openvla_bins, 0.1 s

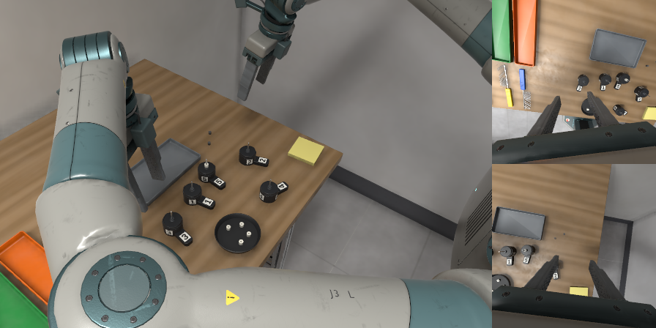R 16 -191 940, -25 55 80, 55 -60 58, 73. L -175 45 691, 9 69 71, 27 -71 65, 64. Camera 726, 6 -69 -72

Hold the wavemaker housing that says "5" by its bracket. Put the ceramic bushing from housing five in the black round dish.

123 143 122 133 124 135 124 135 121 144 127 126 115 102
